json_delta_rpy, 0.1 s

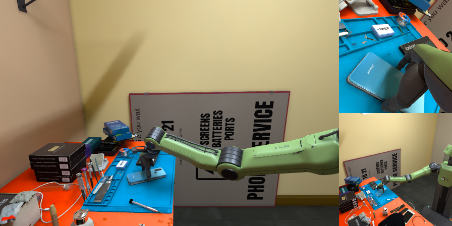R 579 -606 19, 1 4 -100, 25 -97 -4, 49, tips 15 3 125, 15 91 125, 6 44 71, -10 40 63. Camera 561 182 491, -11 -96 -25, -99 12 -2

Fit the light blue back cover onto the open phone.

{"arm": {"position": {"x": 1.0, "y": 0.9, "z": -0.2}, "grip": 0.48}}
